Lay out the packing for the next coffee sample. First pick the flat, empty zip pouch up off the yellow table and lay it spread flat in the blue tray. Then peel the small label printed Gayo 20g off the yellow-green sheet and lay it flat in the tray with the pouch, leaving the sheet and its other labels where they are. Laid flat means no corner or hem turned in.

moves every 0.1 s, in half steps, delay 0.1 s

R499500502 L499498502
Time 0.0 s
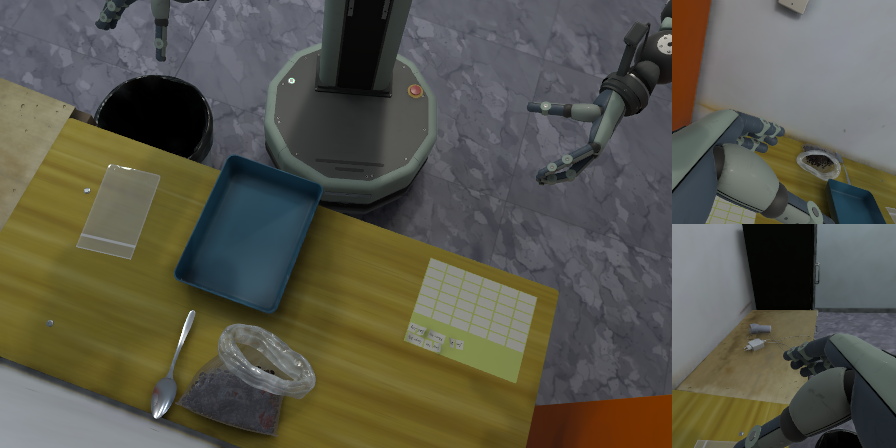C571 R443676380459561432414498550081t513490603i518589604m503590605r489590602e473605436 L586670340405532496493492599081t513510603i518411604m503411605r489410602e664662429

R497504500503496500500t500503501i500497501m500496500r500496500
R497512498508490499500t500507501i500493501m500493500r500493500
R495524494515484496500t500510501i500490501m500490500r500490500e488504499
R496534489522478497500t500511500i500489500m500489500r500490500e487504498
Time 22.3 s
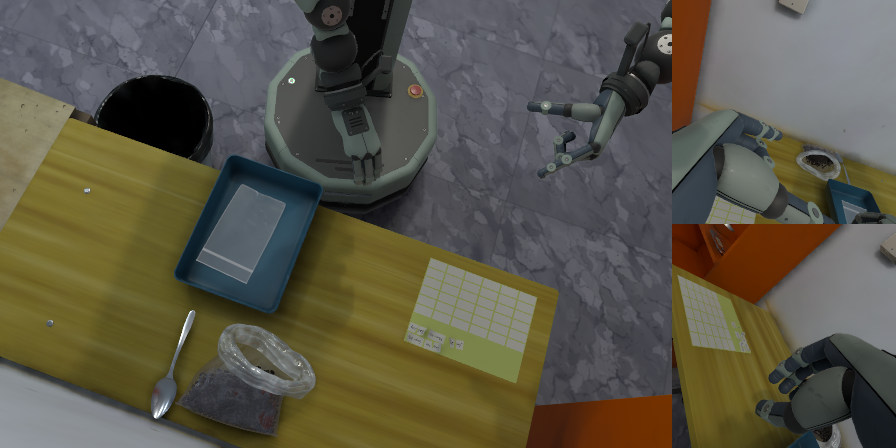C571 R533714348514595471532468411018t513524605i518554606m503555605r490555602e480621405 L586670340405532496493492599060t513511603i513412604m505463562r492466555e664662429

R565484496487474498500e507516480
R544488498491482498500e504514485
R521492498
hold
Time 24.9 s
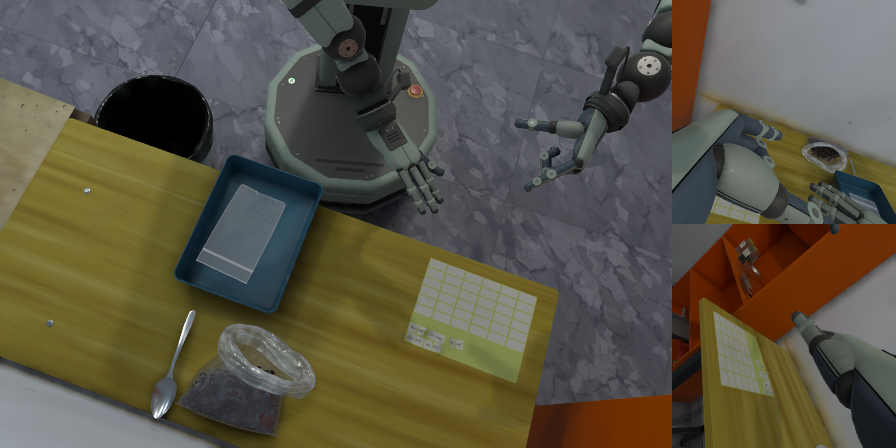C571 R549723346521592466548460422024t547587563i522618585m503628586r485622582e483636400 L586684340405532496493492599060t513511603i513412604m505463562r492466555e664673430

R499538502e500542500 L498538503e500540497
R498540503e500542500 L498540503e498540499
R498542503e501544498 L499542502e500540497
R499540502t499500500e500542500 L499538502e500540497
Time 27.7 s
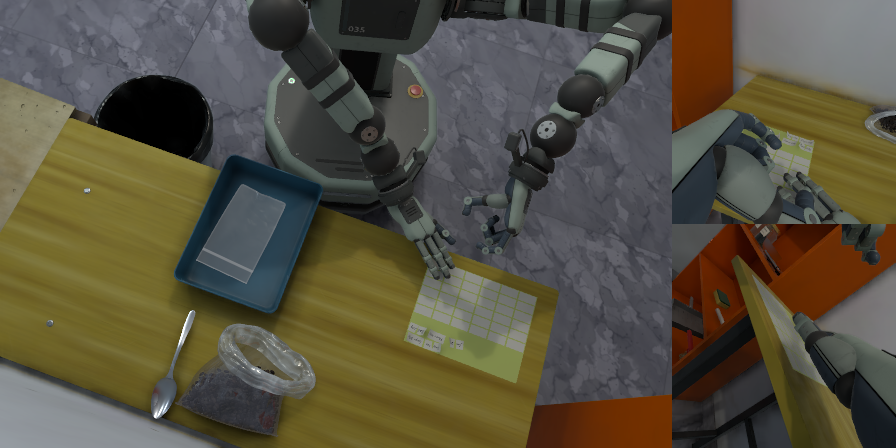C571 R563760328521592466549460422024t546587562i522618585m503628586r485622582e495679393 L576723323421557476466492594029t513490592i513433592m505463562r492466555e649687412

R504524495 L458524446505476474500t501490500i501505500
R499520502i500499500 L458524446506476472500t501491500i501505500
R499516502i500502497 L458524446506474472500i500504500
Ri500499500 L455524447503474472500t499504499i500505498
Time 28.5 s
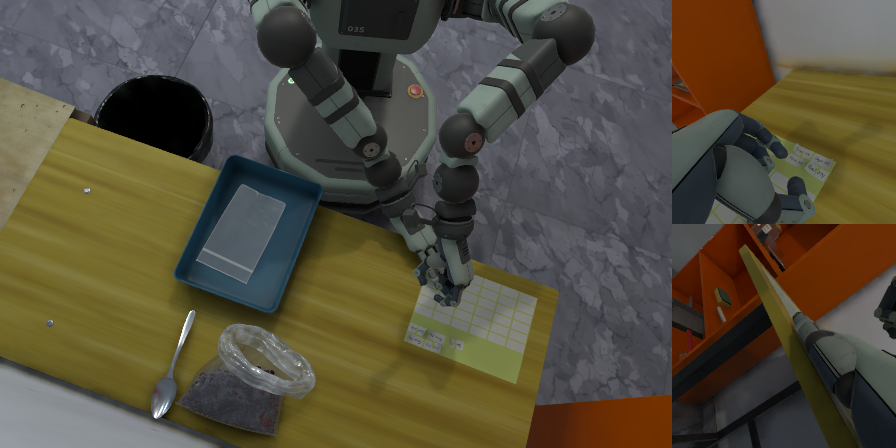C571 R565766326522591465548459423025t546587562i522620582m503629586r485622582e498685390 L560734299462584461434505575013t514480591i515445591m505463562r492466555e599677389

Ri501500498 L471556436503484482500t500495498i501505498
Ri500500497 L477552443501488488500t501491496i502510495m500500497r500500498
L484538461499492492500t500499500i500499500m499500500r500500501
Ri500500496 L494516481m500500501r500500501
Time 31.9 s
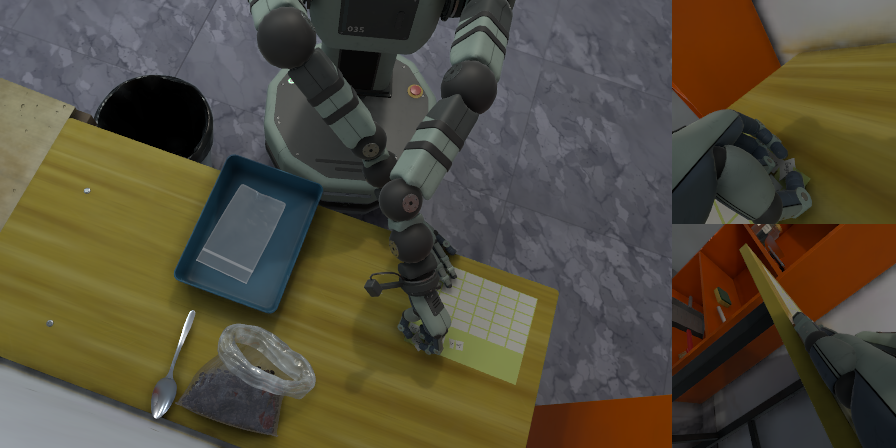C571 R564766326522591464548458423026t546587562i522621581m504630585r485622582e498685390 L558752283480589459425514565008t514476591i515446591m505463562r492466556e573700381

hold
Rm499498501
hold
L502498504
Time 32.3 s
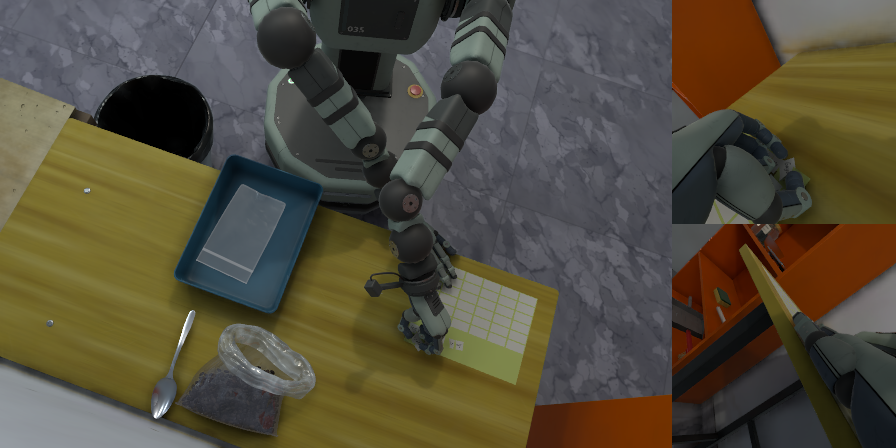C571 R564766326522591464548458423025t546587562i523621581m504629585r486622582e498685390 L558752283480589459425514565008t514476591i515446591m505463562r492466556e573700381

Ri499497503
Rm500499502r500498501
hold
hold
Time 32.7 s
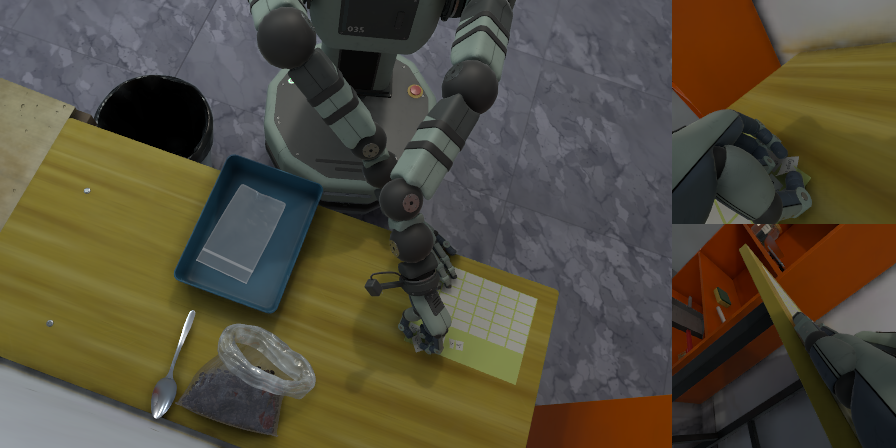C571 R564766326522591464548458423025t546587562i523621581m503629585r485622582e498685390 L558752283480589459425514565008t514476591i515446591m505463562r492466556e573700381

L499498504504510498500
L497498508508522496500
Ri499496504r500498502 L500498510510532497500
Rm500498503r500498503 L503502510510536497500
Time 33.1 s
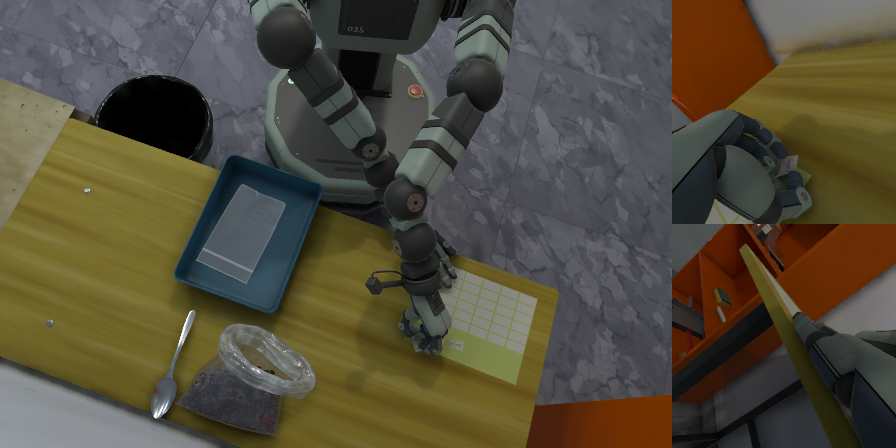C571 R564766326522591464548458423026t546587562i523621581m503629585r485621582e498685390 L558752283479590463431513571008t514476591i515446591m505463562r492466556e576698381

L505502506508536496500
Rr500499502 L506502505509532494500
L505502504508526496500
L502502501507520498500
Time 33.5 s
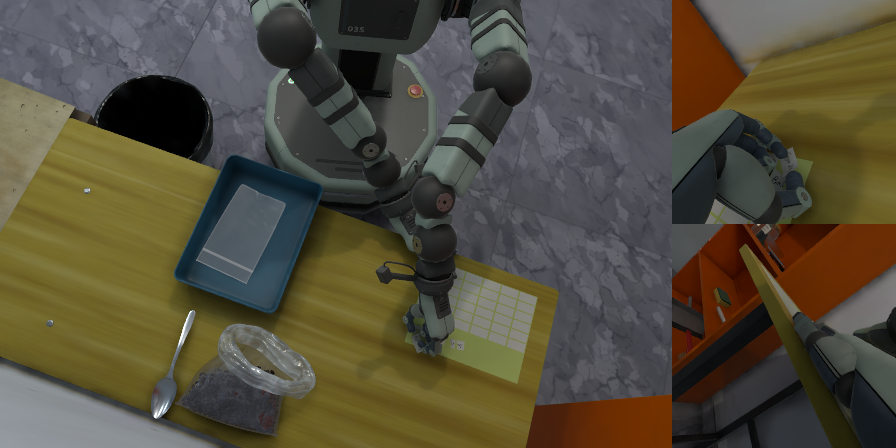C571 R565766326522591464548458423025t546587562i522620581m503629586r485621582e498685390 L559753285474593475451509586008t514476591i515446591m505463562r492466556e585693380

Ri499497504m500498501 L500500500504512498500
Rm500498501
Rm500498501
Rm500498501
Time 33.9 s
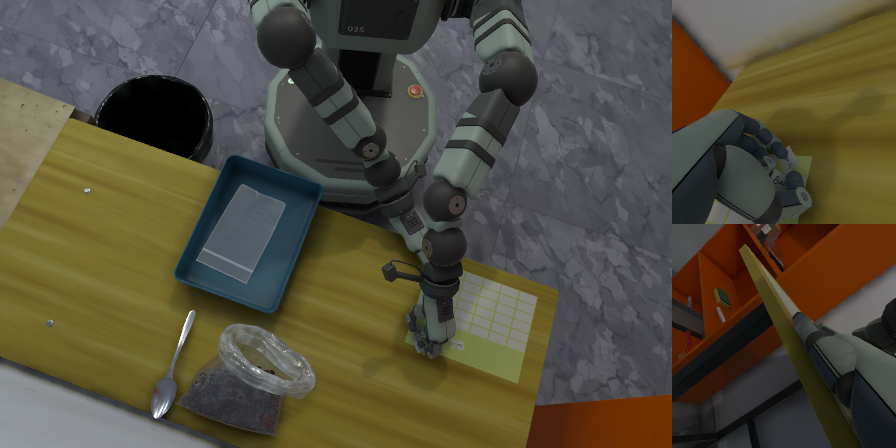C571 R564766326522591464548458423025t546587562i522620582m503629586r485621583e498685390 L559753285473594481459507591008t514476591i515446591m505463562r492466556e587693380

Rm500498500
L500502497
Ri500498503m501499498 L498504493
Rr500500501 L498504493
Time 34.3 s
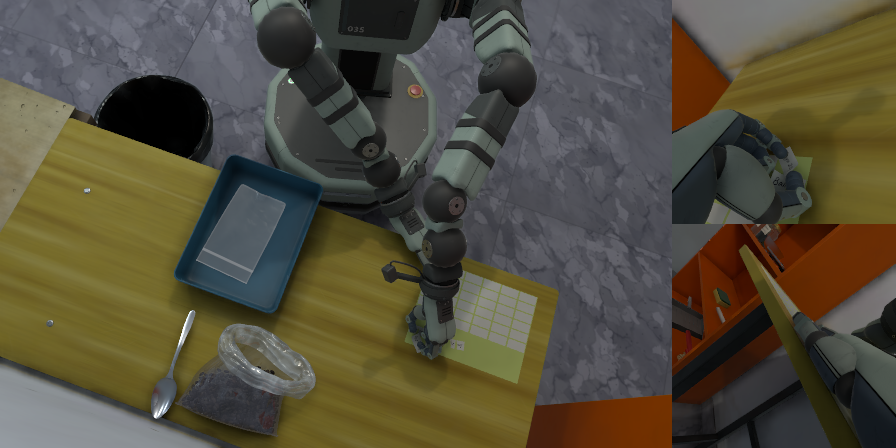C571 R565766326522591464548458423025t546587562i522620582m503628585r485621583e498685390 L559754284473594481459507591008t514476591i515446591m505463562r492466556e587693380

Rm500498501 L498500493
Rr500499501 L499496494
Ri500497503m500499501 L501494496
Rm500499501 L504494495
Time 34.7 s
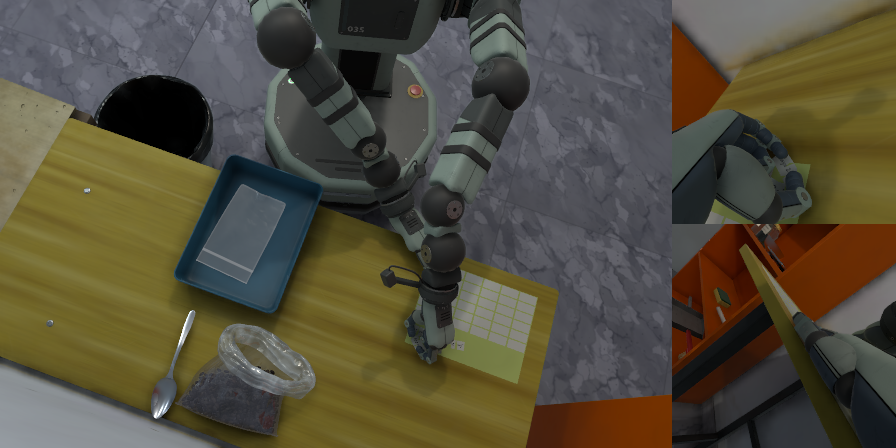C571 R564766326522591464548458423025t546587562i522621581m504628584r485622582e498685390 L558754283473594481459507591008t514476591i515446591m505463562r492466556e585696380

Ri500497502m500499502 L504494495
Ri500497503m500500502 L502496497
Ri500496502m500500502 L501496498
Rm500498503
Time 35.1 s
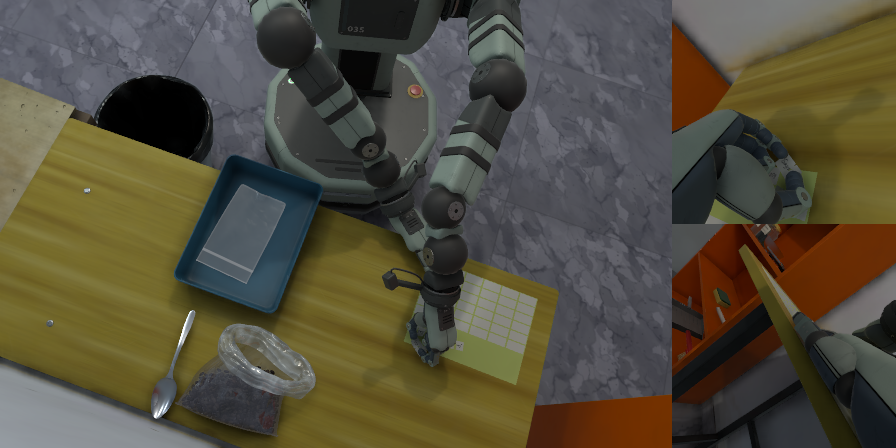C571 R564766326522591464548458423025t546587562i522620582m504628585r485621582e498685390 L559753281473594481459507591008t514476591i515446591m505463562r492466556e584697379

Ri501497500m500499502 L500498500
Rr500499500
Ri500496503
R500504503i500498503
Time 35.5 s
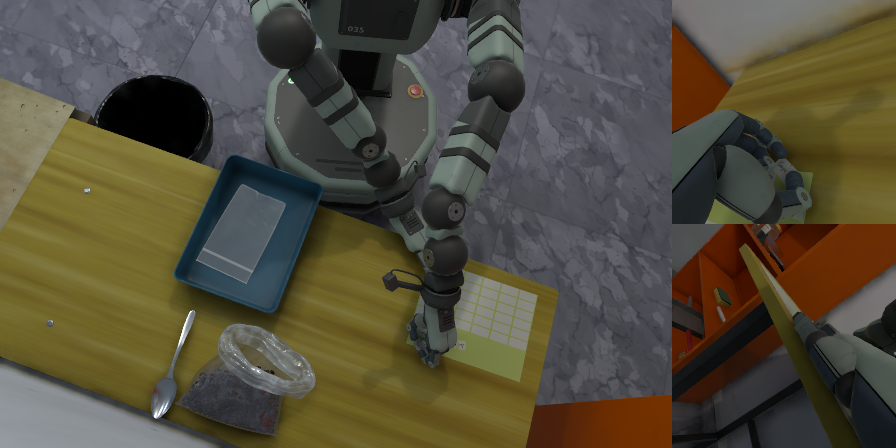C571 R564766326522591464548458423025t546587562i523620580m504629585r485622581e498685390 L559753281473594481459507591008t514476591i515446591m505463562r492466556e583697379

L500498503499500502500t500502500i500497501
Ri500498504r500499502 L500496503496500505500
Ri500496505 L502492501494500505500
Ri500496505m500498503 L508492496491500508500t500502500
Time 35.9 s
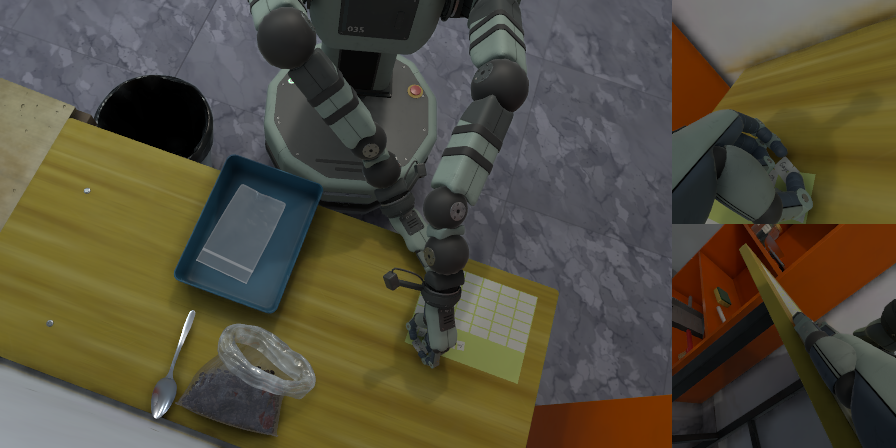C571 R564766326522591464548458423026t546587562i523620580m504630585r485622581e498685390 L559752281471594479459508591011t514477591i515444592m505463562r492466556e584696379

Ri500497505 L512496494493498512500
L512502494497498510500
Ri500497504 L507504498498500506500
L503506500
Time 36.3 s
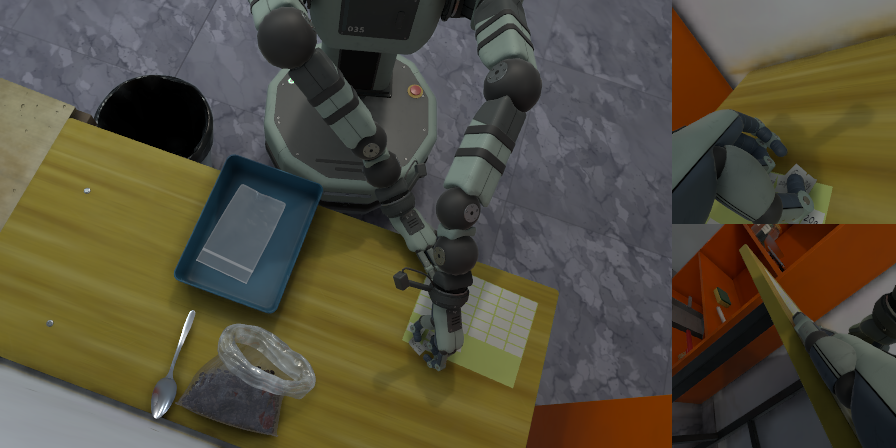C571 R565766326522591464548458423026t546587562i523621581m503630585r485622582e498685390 L561752279466591476458508590013t514478591i515443592m505463562r492466556e589696379

Ri500497503 L500506503
Ri500497503m500498502 L499508502
Ri500496503m500498501 L499506502
Ri500498501r500501500
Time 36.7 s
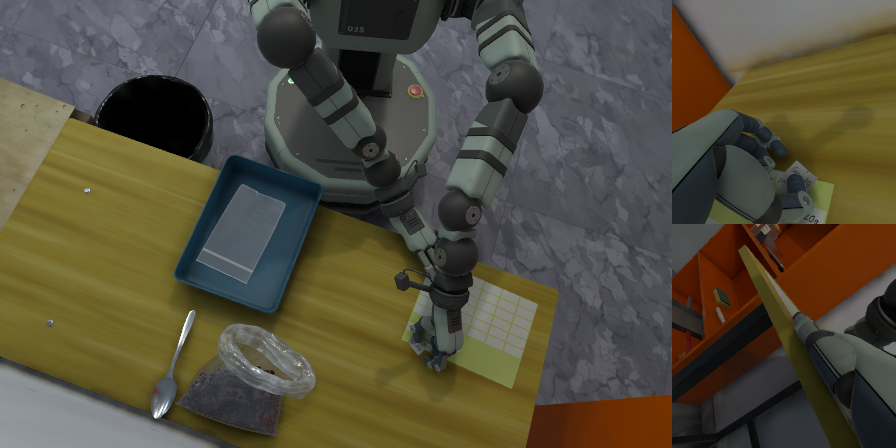C571 R565766326522591464548458423025t546587562i522620582m503629586r485621583e498685390 L561754279465590475458509590013t514478591i515443592m505463562r492466556e590696379

Ri500496502 L500500503
hold
Ri500498500m500499501
Rr500500499
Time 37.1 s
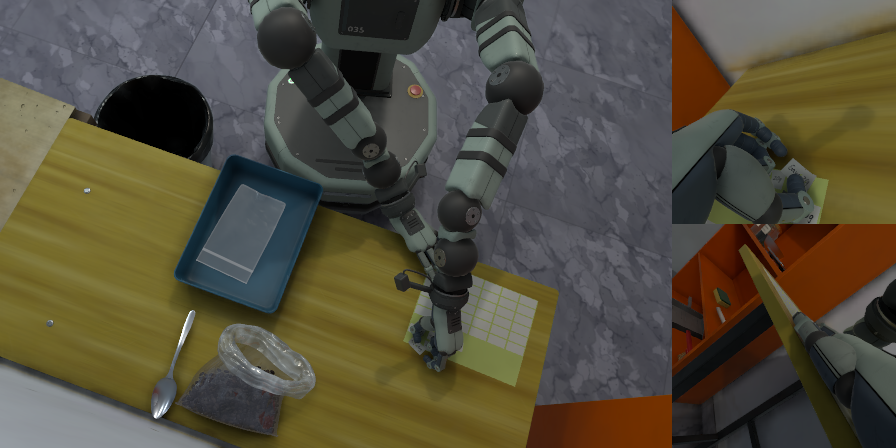C571 R565766326522591464548458423025t546587562i522620581m504629585r485622582e498685390 L561754279465590475458509590013t514478591i515443592m505463562r492466556e590697379

hold
Ri500498502r500499500
Ri500498503m500498503 L499498502
hold
Ri500497504r500499501 L499498502
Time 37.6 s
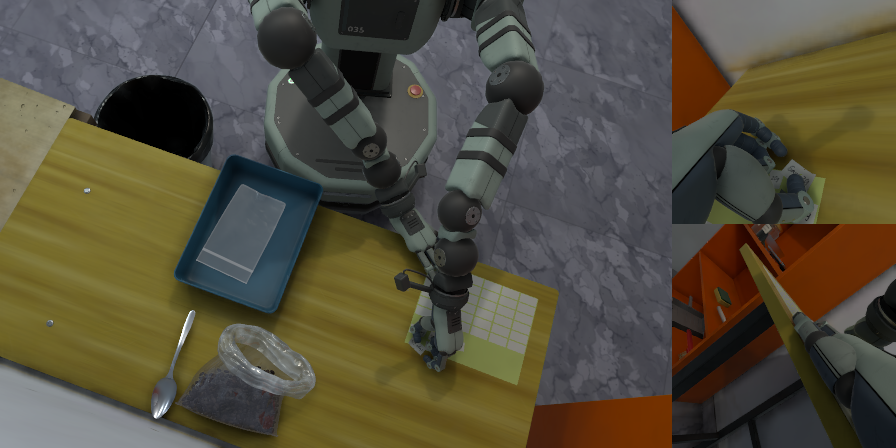C571 R565766326522591464548458423026t546587562i523620580m504630584r485622581e498685390 L561754279465590475458509590013t514478591i515443592m505463562r492466556e590696379

Ri500496505m500497504
Rr500499502
Ri500497504
Rr500500501 L500496503t500499500i499501500
L499486502504498501500
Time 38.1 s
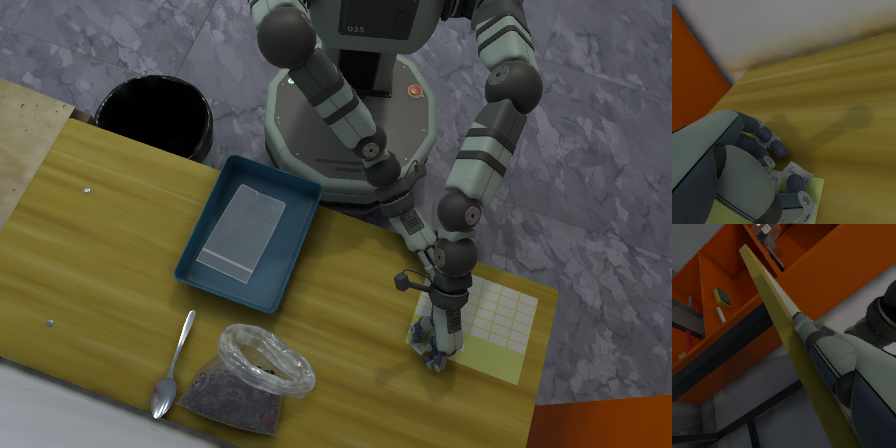C571 R565766326522591464548458423025t546587562i522620581m504629585r485622582e498685390 L561754279465590475458509590013t514478591i515443592m505463562r492466556e590697379

Rm500497503 L498482503508490503500
L490488510509478504500t500499500
L486496515508466506500
L485502516507462508500
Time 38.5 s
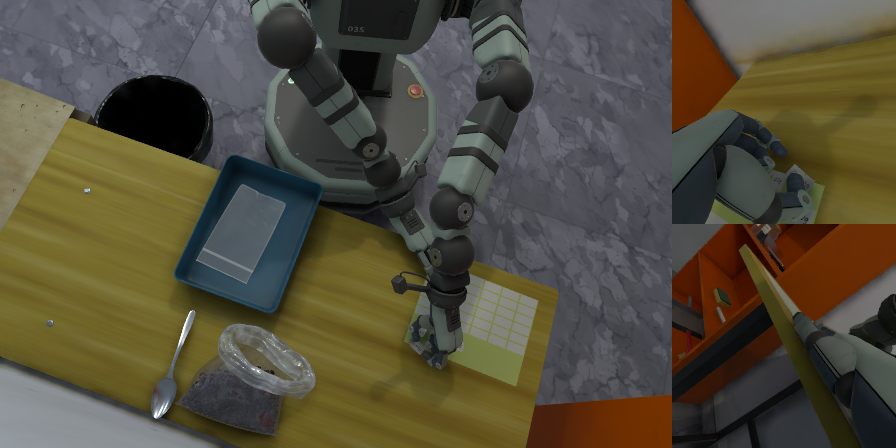C571 R565766326522591464548458423025t546587562i523620581m504629585r485622582e498685390 L559751280465591476448503586011t514478591i514444592m505463562r492466556e586697379

L488504513507464508500
L491506508505470506500
Rr500499500 L494506505504478505500
L498510506502488501500
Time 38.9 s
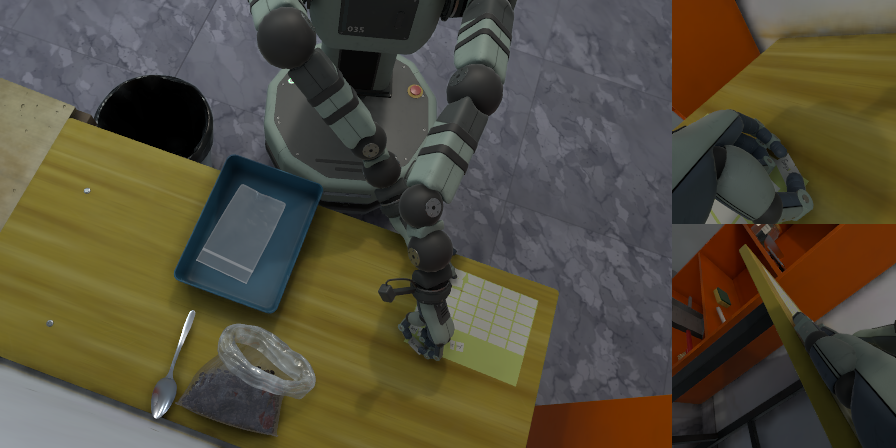C571 R565766326522591464548458423025t546587562i523620581m504629585r485622582e498685390 L557752282467590471429496571011t514477591i514444592m505463562r492466556e576701380

L499510504
Rm500497504 L502510504
L500508503
hold
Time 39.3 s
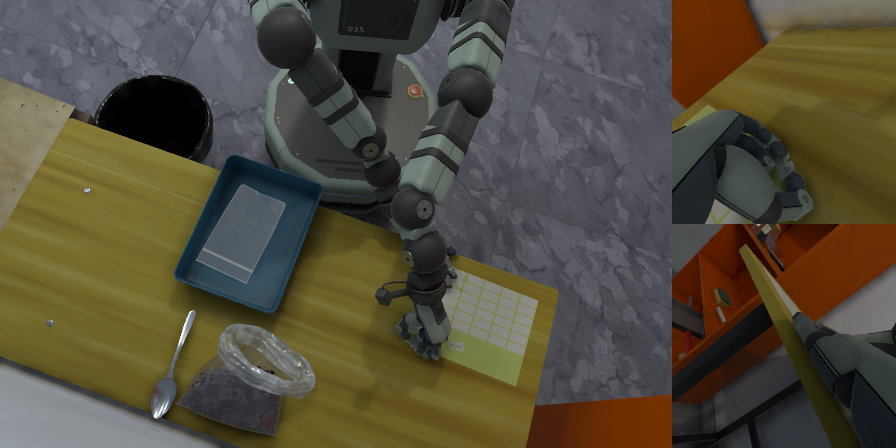C571 R565766326522591464548458423025t546587562i523621581m504629585r485621582e498685390 L557754282467590470427496568011t514477591i514444592m505463562r492466556e572704380

hold
Rm500497502 L500504503495500496500
L500504503492500491500t500499500i500501500
Rm500496503 Lt500499499i500502499
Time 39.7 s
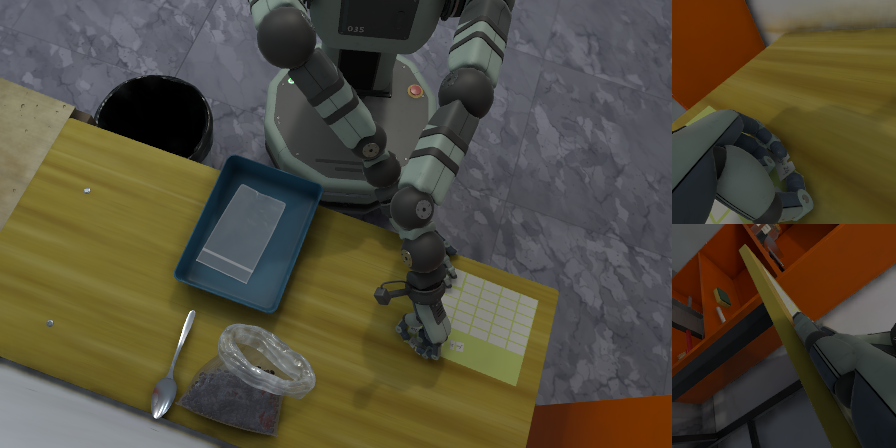C571 R565766326522591464548458423025t546587562i523620581m504629585r485621582e498685390 L557754282469590468427499568011t514477591i514445591m505463562r492466556e573704380

L503502502500500500500t500496499i501504499m500500498r500500498
L506502499510500510500t500498500i500503500m499500500r500500499
L508500499517500518500t500499500i500501500
Ri499497503 L506500499517500518500t500497499i500502499m500500499
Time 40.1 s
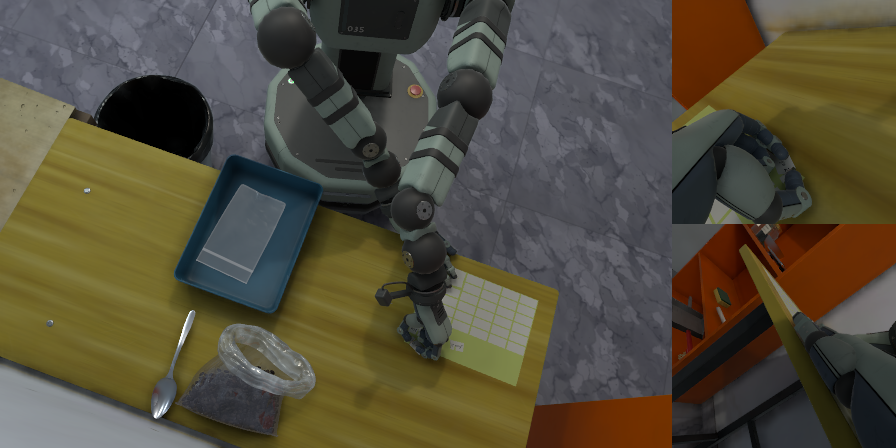C571 R565766326522591464548458423025t546587562i523620581m504629585r485621582e498685390 L557754282467590471427495568006t515475590i515449590m505463562r492466554e572705380

L504500501512500514500t501494498i501504499m500500497r500500498
Rm500497504 L503500502507500508500
Lt500495499i500503500m500500497r500500498
Rm501497504 Lt500498500m500500497r500500498
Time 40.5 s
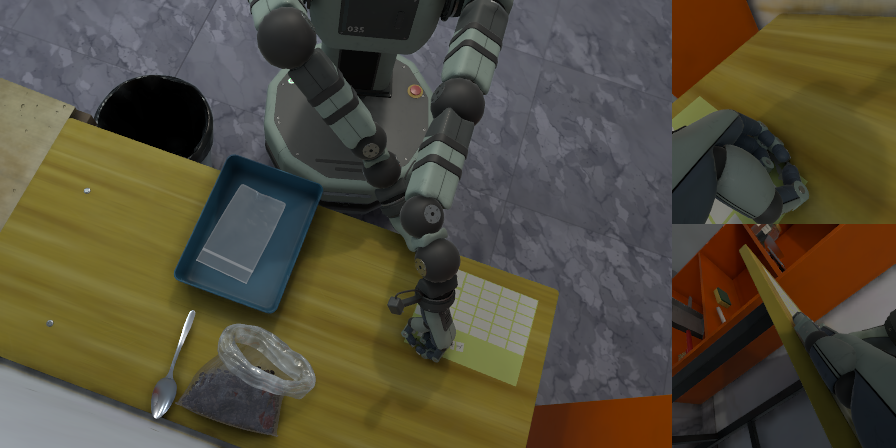C571 R565766326522591464548458423025t546587562i522620581m503629585r485621582e498685390 L558754281459589478428484567000t515470589i516452589m505463559r492466553e571711379

Lt499500501i499500501r500500498
L500500503498500499500t499503502i499496502m500501503r500500503
L500500503493500490500t499504502i499495503r500500504
L500502503487500480500t499501501i499498502m500500505e498480503
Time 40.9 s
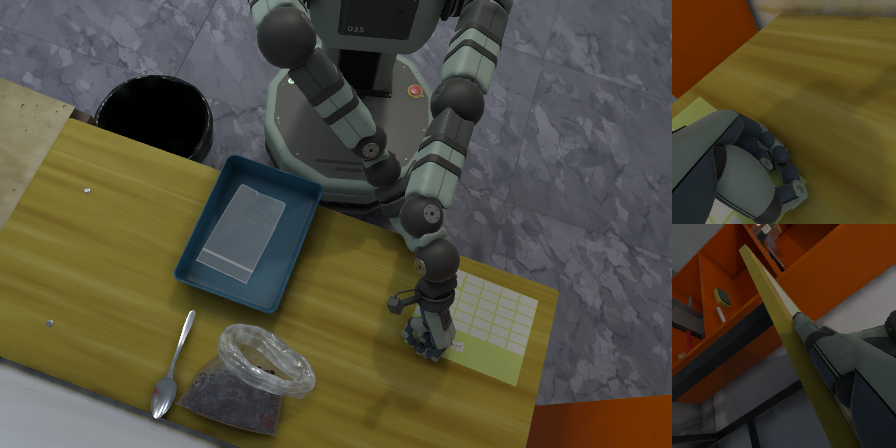C571 R565766326522591464548458423025t546587562i522620581m504629585r485621582e498685390 L558754281460589477428485567000t515471590i516452590m505464558r492466553e571711379

L502502504487500480500t500499500i500499501
L503500502491502486500m500499501
L504500501496500492500r500500499
Lm500500499
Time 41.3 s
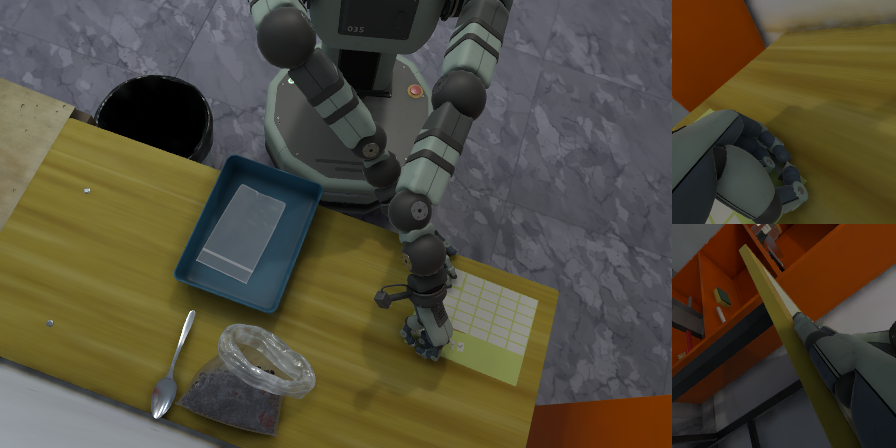C571 R565766326522591464548458423025t546587562i522620581m504629585r485621582e498685390 L558754281471591470427499568001t515471590i516451591m505464562r492466555e570707380

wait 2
Rm501496504
hold
Ri500498503 L503496502498500496500
L503492502495500494500
L502486501493500492500i500501500
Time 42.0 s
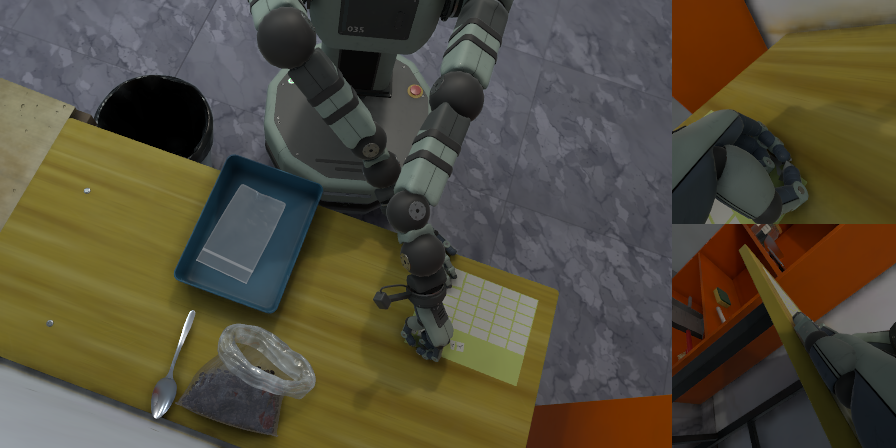C571 R565766326522591464548458423025t546587562i522620581m504629585r485621582e498685390 L558754281473591470427501568001t515471590i516451591m505464561r492466554e570707380

L502482501492500494500
L500486503t500499500m500500502r500500501
Rm500496505 L502494504t500496500i500504500
Ri499498503 Lt500496500
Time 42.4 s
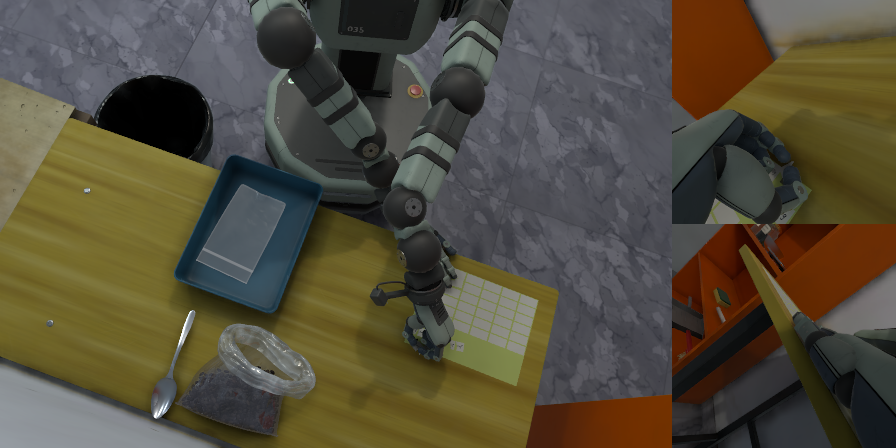C571 R565766326522591464548458423025t546587562i523621582m504629585r485621582e498685390 L559751280477591466427507568000t515470590i516451591m505464561r492466554e569705381

Lt500496500i500504500
Ri499498502 Lt500496500i501504500
Ri500499501 Li501504499
Lt500496500i501505499
Ri500499501 Lt500495499
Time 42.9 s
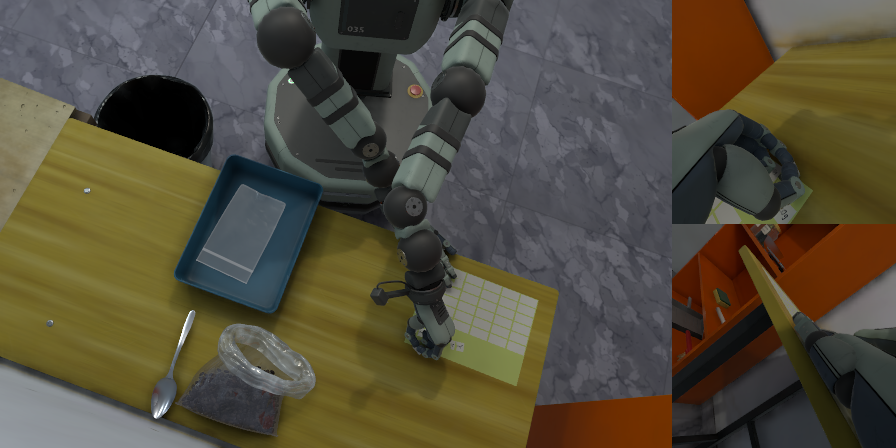C571 R565766326522591464548458423025t546587562i522620582m504629586r485621582e498685390 L559751280477591466427507568000t515466591i516455592m505464563r492466555e570705381

R500500500500500500500m500497504 Lt500499499i500502499
Ri500499500 Lt500498498i500503498m500500499
Ri500500499 Lr500500499
Ri500501498m500499500 Lm500500498
Ri500501497
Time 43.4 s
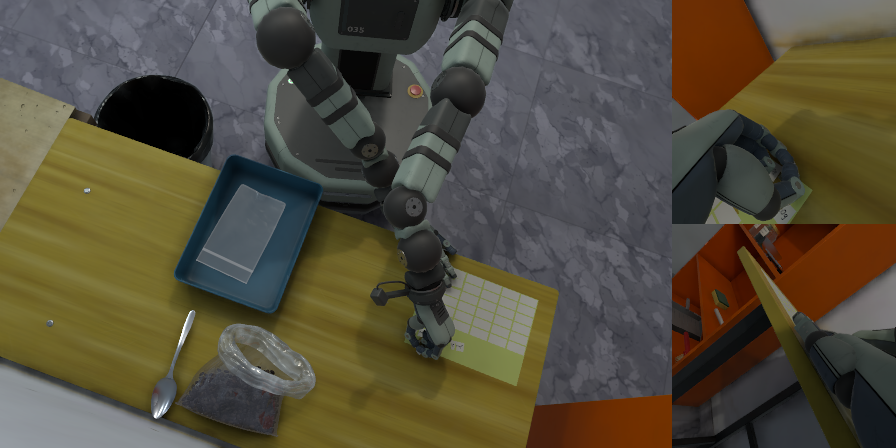C571 R565766326523590463548457424024t546587562i522619584m504627588r485621582e498685390 L559751280477591466427507568000t514466591i516456593m505464562r492466555e570705381

R500502503i500501497
Ri500501496 Lt500499499i500501499
Ri500503494m500500499 Lt500504499i499495499m500500501
Ri500503495m500500499 Lt500509500i499490499r500500501
Ri500501500m500501498 Lt500510500i499489500m500500502
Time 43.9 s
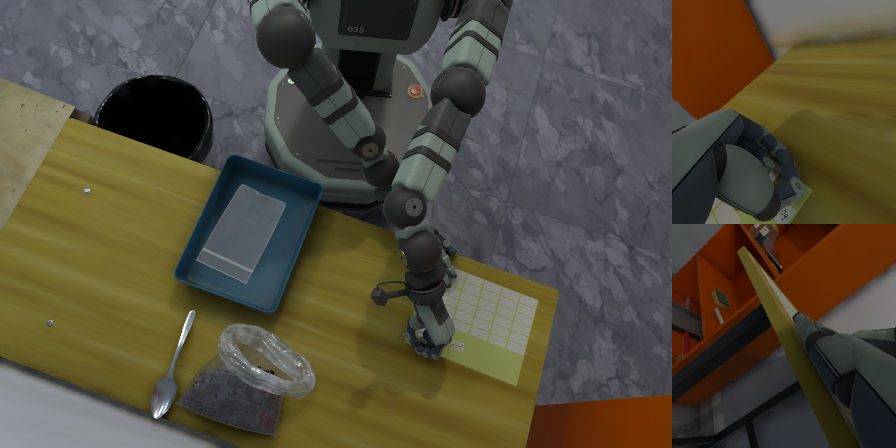C571 R565766326523590463548457423024t546587562i522620581m504627588r485621582e498685390 L559751280477591466427507568000t514467591i516455592m505464561r492466554e570705381

Ri500500502m500501497 Lt500507500
Ri500498503m500501497
Rm500501496
hold
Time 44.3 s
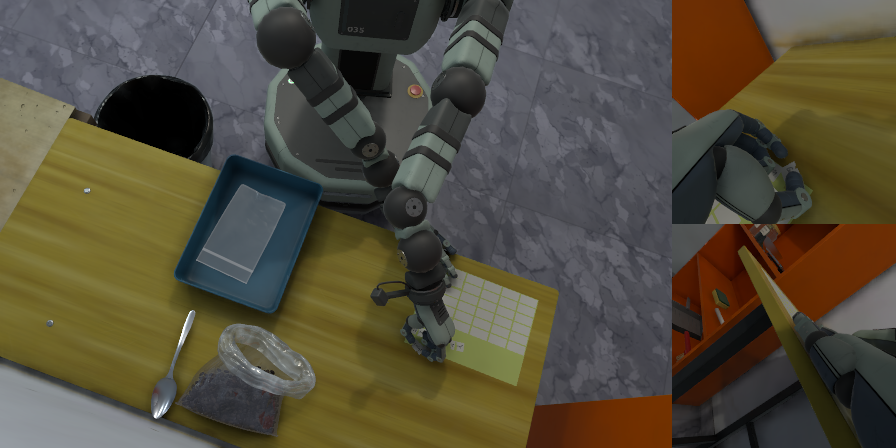C571 R565766326522590463548457423025t546587562i522621581m503628587r485621582e498685390 L559751280477591466427507568009t514476591i515445592m505464563r492466555e570705381

Rm501503494
Rm500501498
Rm500501501
Rm500500502
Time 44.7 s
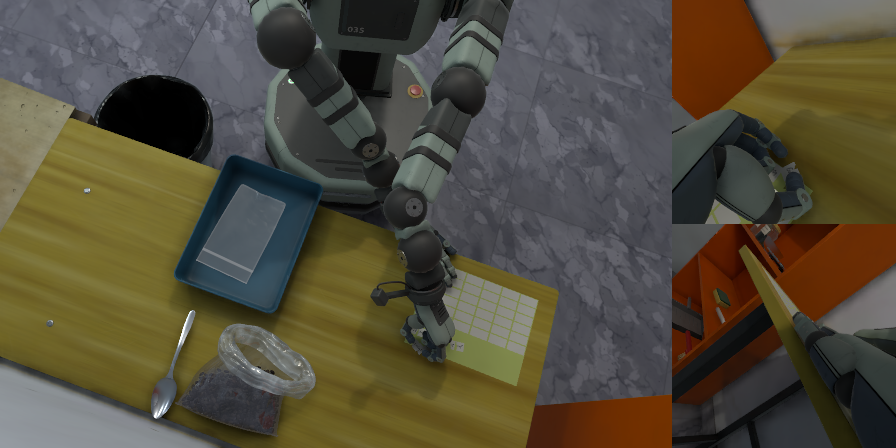C571 R565766326522591464548458423026t546587562i522620581m504630582r485621582e498685390 L559751280477591466427507568010t514477590i515444592m505464563r492466555e570705381

Rm500498503
hold
hold
L502498507
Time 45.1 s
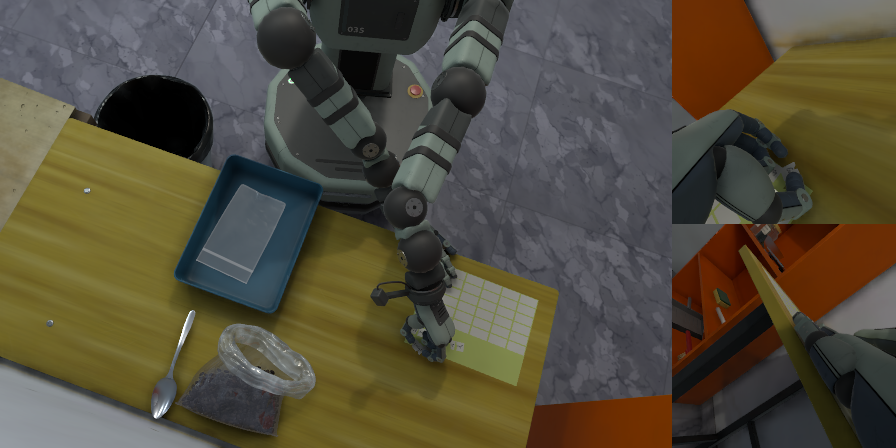C571 R565766326522591464548458423025t546587562i522620581m504629585r485621582e498685390 L559751280477591466427507568010t514477590i515444592m505464563r492466555e570705381

hold
hold
hold
L500500510506500505500
